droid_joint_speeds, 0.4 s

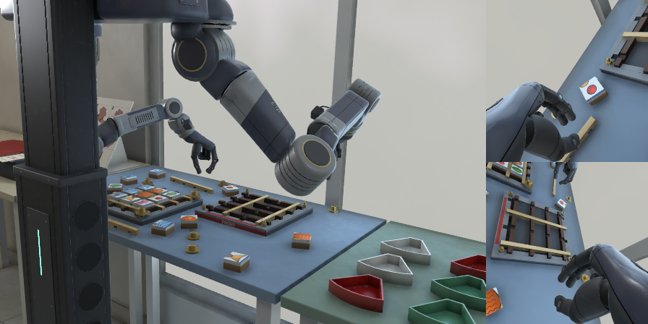R joints 76 50 -67 92 79 -89 -55, 442 -311 173, 0 0 -100, 50 87 0, 18, tips 15 30 124, 24 64 126, 7 64 125, -10 40 66, -22 39 60. L joints 46 30 -56 86 36 -67 -18, 541 185 80, 0 -1 -100, -88 48 0, 18, tips 15 -30 124, 23 -63 125, 7 -64 125, -10 -40 66, -22 -39 59. Torso joints 651. Base. Camera -691 -883 491, 78 58 -23, 60 -80 2

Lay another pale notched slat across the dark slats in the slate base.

[0.00, 0.00, 0.00, 0.00, 0.00, 0.00, -0.01, 0.81, 0.000, 0.000, 0.000, 0.000, 0.000, 0.000, 0.000, 0.000, 0.000, 0.000, 0.000, 0.000, 0.000, 0.000, 0.000, 0.11, 0.00, 0.10, -0.18, -0.40, 0.18, 0.55, 0.81, 0.000, 0.000, 0.000, 0.000, 0.000, 0.000, 0.000, 0.000, 0.000, 0.000, 0.000, 0.000, 0.000, 0.000, 0.000, 0.002, 0.000, 0.000, 0.000]
